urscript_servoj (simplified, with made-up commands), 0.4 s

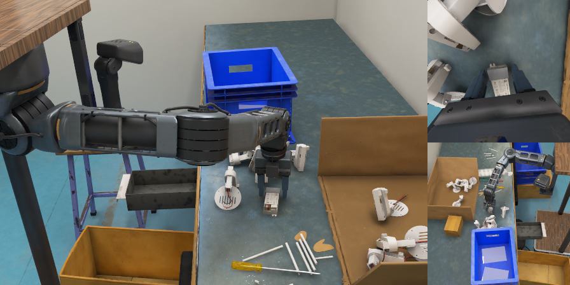R joints 14 93 -110 90 -86 68 -13, 834 266 112, 0 5 -100, 100 -5 0, 54. Torso joints 239. Camera 867 -853 881, -15 87 -48, 99 15 -5
servoj([0.2378, 1.6263, -1.9168, 1.5624, -1.4988, 1.1809, -0.2235])
rq_move(108)
set_torso([0.239])

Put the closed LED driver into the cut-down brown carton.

servoj([0.4981, 1.5103, -1.8209, 1.7096, -1.5086, 0.9253, -0.3632])
